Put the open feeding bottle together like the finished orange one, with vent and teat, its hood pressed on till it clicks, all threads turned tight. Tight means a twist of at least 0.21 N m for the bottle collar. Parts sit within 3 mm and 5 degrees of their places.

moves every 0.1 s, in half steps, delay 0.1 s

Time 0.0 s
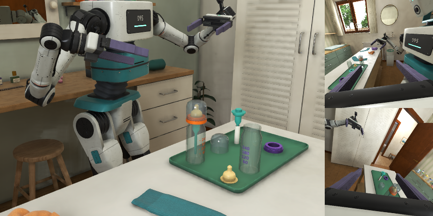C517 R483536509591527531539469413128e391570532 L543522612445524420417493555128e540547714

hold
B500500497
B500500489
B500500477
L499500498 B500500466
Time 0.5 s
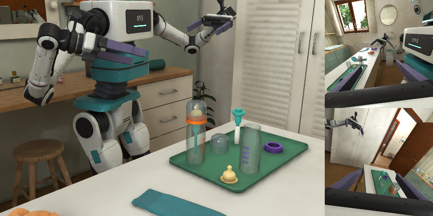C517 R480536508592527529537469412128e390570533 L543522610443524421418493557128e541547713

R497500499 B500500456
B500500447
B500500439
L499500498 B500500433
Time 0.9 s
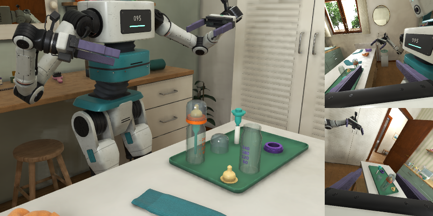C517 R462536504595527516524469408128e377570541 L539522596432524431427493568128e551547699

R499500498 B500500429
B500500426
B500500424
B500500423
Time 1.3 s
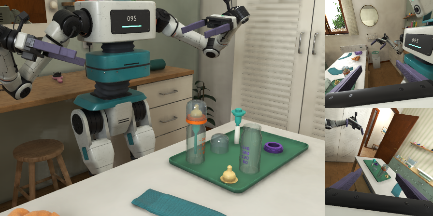C517 R433536502596527494503469405128e360570557 L529522575418524448445493583128e564547674

B500500425
L500500500500500500500 B500500430
B500500435
B500500441
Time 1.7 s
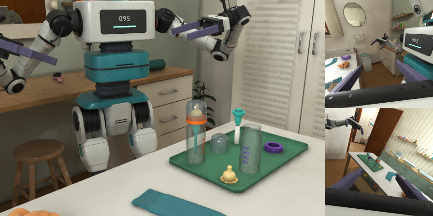C517 R405536508592527473481469407128e346570578 L515522557408524468465493593128e571547645

B500500449
B500500459
R503500501 L503500501 B500500469
B500500480
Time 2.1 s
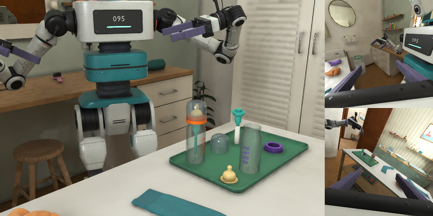C517 R387536515587527459468469410128e339570595 L503522547405524481479493598128e572547624

B500500491
R502500499 B505500501
B516500509
B529500516
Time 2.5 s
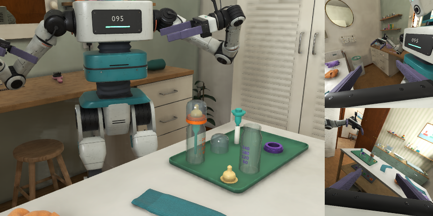C517 R386536515586527458466469411128e338570598 L502522545404524483481493598128e572547619

B541501522
R503502496 L504502498 B550501527
B557502531
B560502533
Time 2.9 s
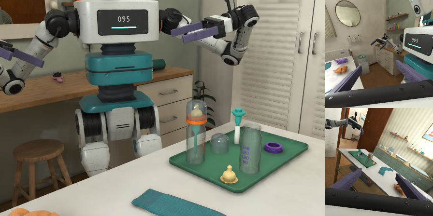C517 R401536493589527464473469409128e346570575 L515522532406524476473493596128e578547612

B561502533
B559502532
B554501529
B545501525
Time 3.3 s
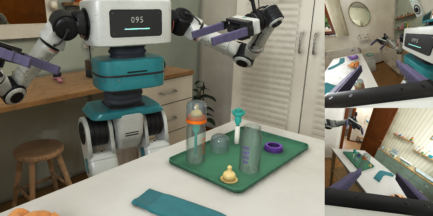C517 R425536464593527474482469406128e361570540 L534522514409524467464493593128e589547601

B535501520
B524501513
L496498502 B512500506
hold
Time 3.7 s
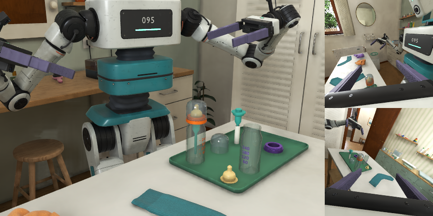C517 R439536450594527479487469406128e373570520 L545522506411524462459492591128e596547594

hold
hold
hold
hold
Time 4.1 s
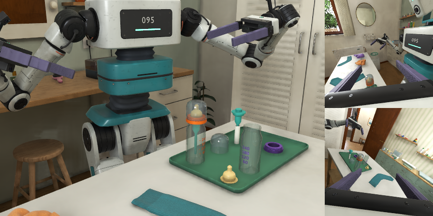C517 R438536450594527478487469406128e373570519 L545522506411524462459493591128e596547594

hold
R521504485500500500460 L517506507500500500460
R547508469500500500460 L538512512500500500460
R574512473503498505460 L555520515500498500460
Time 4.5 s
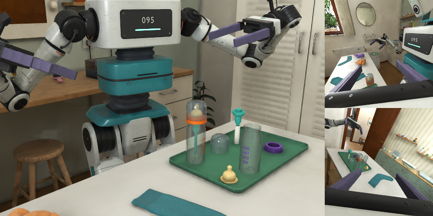C517 R442537448594527479487469406128e373570518 L547523507411524462459493591128e596547594

R589514486505498509500 L565530514501496497500
R597514500505498511460 L571536511500496496466
R598516515507496510460 L571538506500496496500
R597516527507496510466 L569540503501496497500
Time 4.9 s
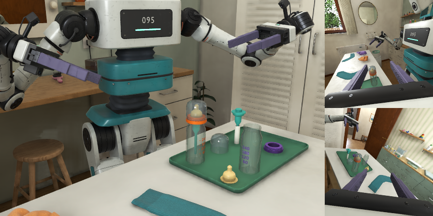C517 R462540445592534482492473404088e372566509 L562529510412525459457494590084e596547599

R596514534507496510500 L568544501500494496500
R593512540506496512500 L566548498500494496500
R592514543506496512500 L564548494500494496500
R591514546507496510500e523466430 L560552490502494495500
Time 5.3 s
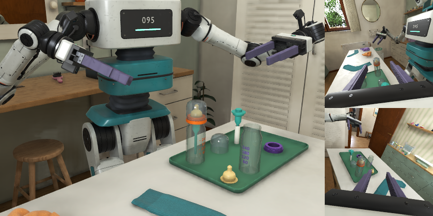C517 R482543453589544487497477403054e371559498 L577539509415527456453495588084e596547599

R588514549507496510500e547482429 L557554484
R586514550505496511500e569496429 L553558480500496496500
R586514553506496512500e590510434 L548562475500494496500
R585514555506496512500e608518443 L538564469500492496500
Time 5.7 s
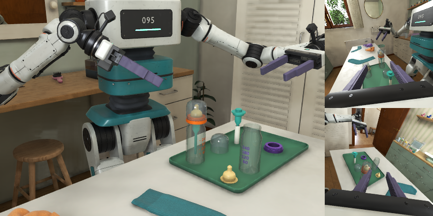C517 R502547463585552492502482402054e381554482 L589552506417529453450496586084e596547593

R585514555506496512500 L530564462502492495500
R585516555506494512500 L516566456502494495500
R583518556505494511500 L504564451500494496500
R580518560505496511500 L490560446500494496500
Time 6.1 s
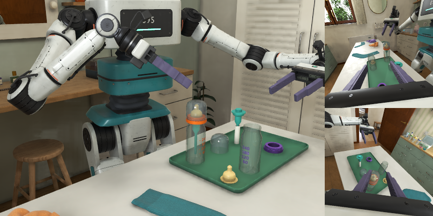C517 R521551475580560498507487401054e406557471 L594566497420532449446497584084e595548585

R578518561506496512500 L479554446502494495500
R578520559506496512500 L470550446502494495500
R578520559505496511500 L464548447501494497500
R578522559504496512500 L457542448501494497500
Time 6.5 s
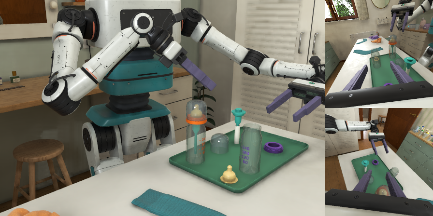C517 R539555488574567503510493401054e431557468 L589578485423535446442498582084e591552578

R576524560505496513500 L453538448500494496500
R574528561506496512500e588494531 L448534448500494496500
R573534559505496511500e579498536 L448530450501494497500
R566542554503496510500e563500535 L450524456501494497500
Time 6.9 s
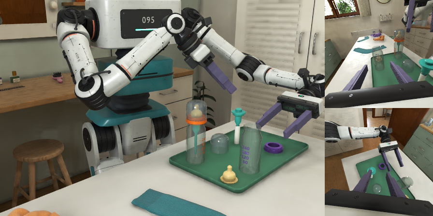C517 R556561502566574508514498401054e452555473 L578587473426537444439499579084e587557574

R555546546504496507500 L457520464
R534544527 L467516474
R513540511 L477510481
R501524502 L490504489
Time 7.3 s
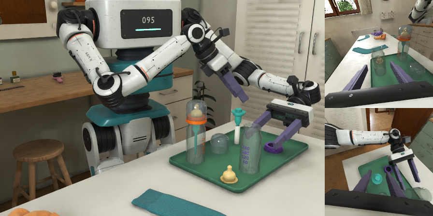C517 R566571510562577510516500401054e463555480 L569591466427537442438500578084e583561571

hold
L500500500
hold
L497502499
R501510502 L483510489
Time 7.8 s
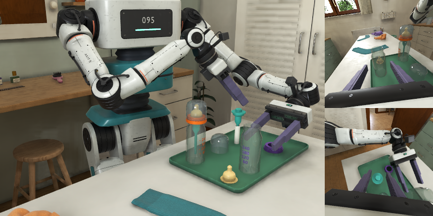C517 R566573510563577510516500401054e461557480 L569591465428537442437500578084e582561571

R501520502 L468518476
R498524501 L456524466
R498524501 L454526463
R501520502 L462520470
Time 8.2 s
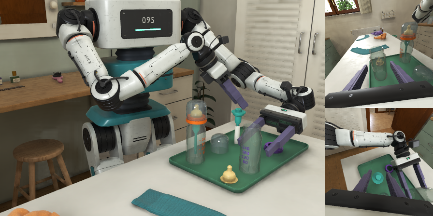C517 R566576510563577510516500401054e460559481 L562595461427537442438500578084e579563567

R501514502 L474512480
R500506500 L488506490
hold
L500502500
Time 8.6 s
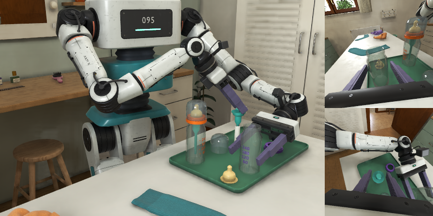C517 R566580510563577511516500401054e459560481 L556598456428537442438500578084e576564564

hold
R500500500500500500460 L500500500500500500465
hold
hold
hold
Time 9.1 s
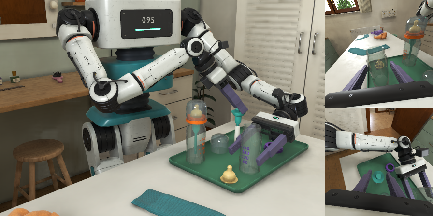C517 R566580510563577511516500401054e459560481 L556598456428537442438500578084e576564564

hold
hold
hold
hold
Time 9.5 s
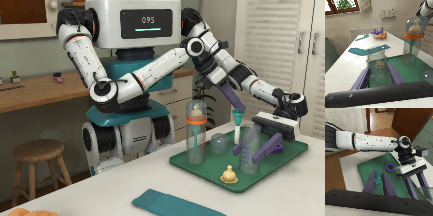C517 R566580510563577511516500401021e459560481 L556598456428537442438500578057e576564564

R500496500
R500474500
R500448500
R500424500
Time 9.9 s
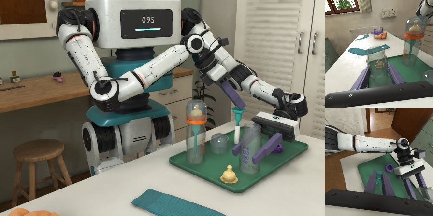C517 R566576510563577511516500401019e460559481 L556598456428537442438500578057e576564564

R500410496
R502408481500504500500e533454490
R500414462500510500500e526456489
R499430437500514500500
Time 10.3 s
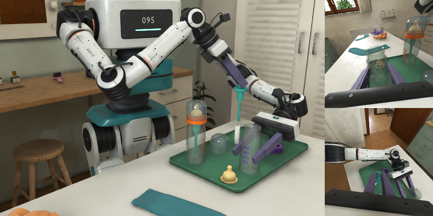C517 R566556507563577509514500401019e466550478 L556598456428537442437500578057e576564564

R499446420500516500500
R498460409500518500500
R497468403498518501500
R496476401498518501500
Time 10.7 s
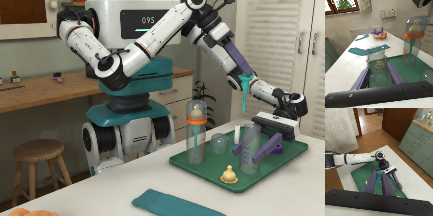C517 R565545489564577501501501400019e467541473 L556598456428537442437500578057e576564564

R496484401499518498500
R498492404499518498500e484490486
R498498413500516500500e489494492
R499506437498512501500
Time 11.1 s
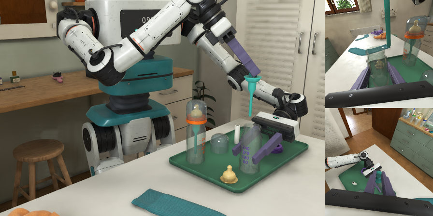C517 R564542468563577493488501401019e463537469 L556598456428538442437500578057e576564564

R500512460497506499500
R499508480
hold
hold
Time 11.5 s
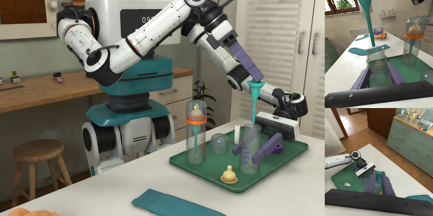C517 R564543460563577490484500401019e461537468 L556598456428537442437500578057e576564564

hold
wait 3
R499500503
hold
hold
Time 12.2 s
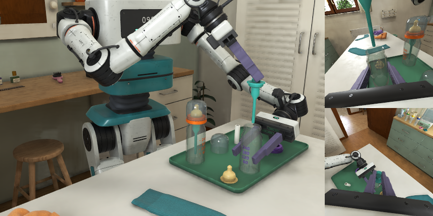C517 R564543460563577490485500401019e461537468 L556598456428537442437500578057e576564564

hold
R499524498502500504500
R499548498502500508500
R502568499502500513500
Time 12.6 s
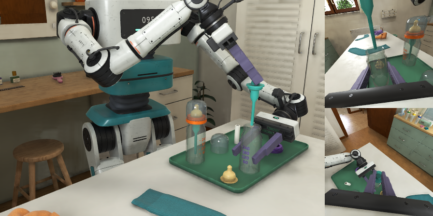C517 R564547460561578491485500401019e461537468 L556598456428537442437500578057e576564564

R500580500501500515500
R500584500501500511500
R499578498
R499560498e488536511
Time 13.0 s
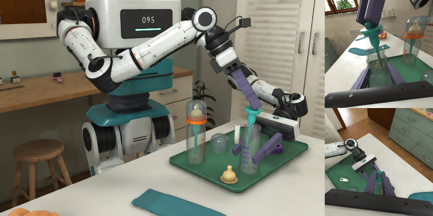C517 R564564460554584492485500401019e461542470 L556598456428537442438500578057e576564564

R500540500
R501524502
R500514500
R506508499500500496500
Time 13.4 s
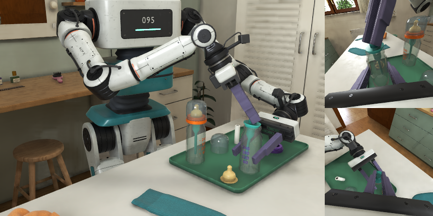C517 R564573460555583491485500401019e459547472 L556598456428537442438500578057e576564564

R508506498499500494500
R503504501498500487500
R498506501498500483500
R496504500498500487500
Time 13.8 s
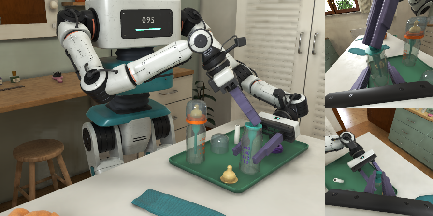C517 R565574460560579490485500401019e457550472 L556598456427537442437500578057e576564564

hold
hold
R500504500501500502537
hold
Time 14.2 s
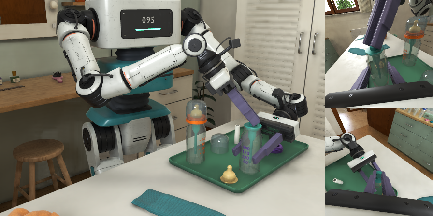C517 R564574460563577490485500401019e453553472 L556598456428537442437500578057e576564564

hold
hold
hold
hold
R500494500
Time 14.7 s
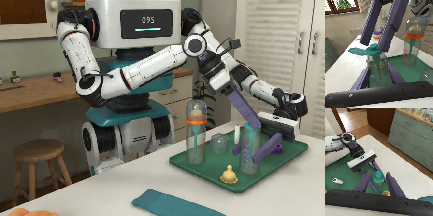C517 R564574460563577490485500401056e453553472 L556598456428538442438500578057e576564564

R499474498
R493456495499496498500
R470464477499484498500
R449490458500472500500
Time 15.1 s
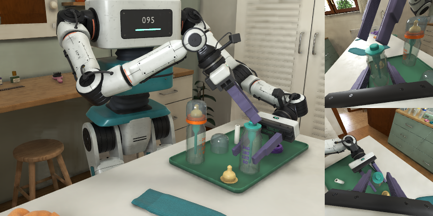C517 R564569460564577491486500401056e453551471 L556598456428537442438500578057e576564564

R445524454500466500500
R450552460500466500500
R460572471500466500500e468522503
R469582480500466500500
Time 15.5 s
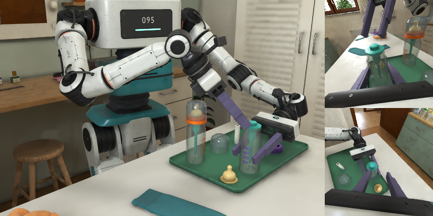C517 R553573451564577506509500400056e443551466 L556598456428537442437500578057e576564564

R478582489500468500500
R487574496500472500500
R494558501500482500500
R498538501
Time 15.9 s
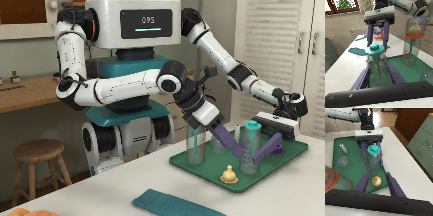C517 R547590448561576521533500406056e441554468 L556598456428537442437500578057e576564564

R499518498
R501506497
hold
R500500500
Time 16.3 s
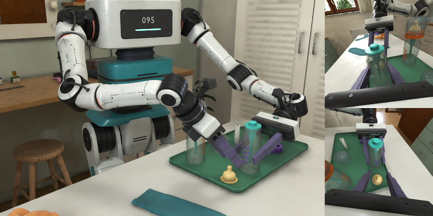C517 R547596448560576523536500407056e442555469 L556598456428537442438500578057e576564564

R500502500
R498516501
R499532503
R501542502
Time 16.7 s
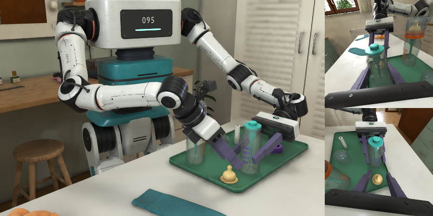C517 R547598448560576523536500407056e442556469 L556598456428537442438500578057e576564564

R500546500
R498538501
R500524500
R500510500
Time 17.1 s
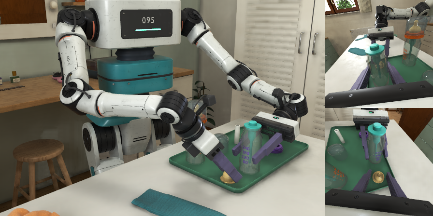C517 R547607448560576523536500407056e442558471 L556598456428537442437500578057e576564564

R500504500
hold
hold
R500500500500500500470
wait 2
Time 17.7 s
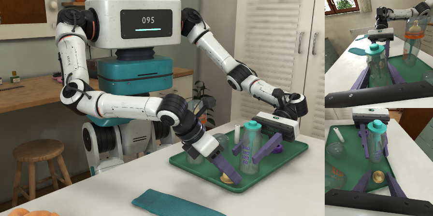C517 R547608448560576523536500407056e442559472 L556598456428537442437500578057e576564564

hold
hold
R500500500
R500496500
